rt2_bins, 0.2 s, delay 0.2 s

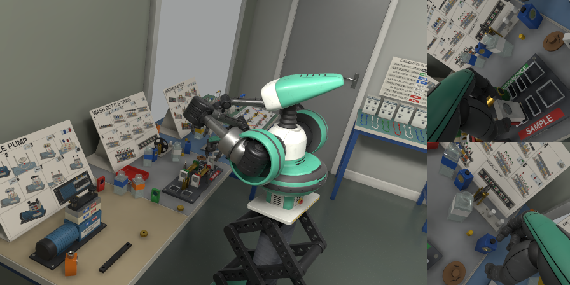R 580 -159 135, 1 -1 -100, 86 51 0, 25, tips 15 19 124, 16 75 125, 6 44 74, -10 40 66, -22 39 59. L 405 -56 103, -7 23 -97, -97 -26 0, 17, tips 15 -24 124, 15 -67 125, 6 -45 63, -10 -43 56, -22 -41 51. Base. Camera -440 1208 882, 51 -75 -42, -77 -61 17

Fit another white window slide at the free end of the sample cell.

0 128 128 128 128 128 128 189 128 128 128 128 128 128 128 128 128 128 128 128 128 128 128 128 128 128 128 128 128 251 128 128 128 128 128 128 128 128 128 128 128 128 128 128 128 128 128 128
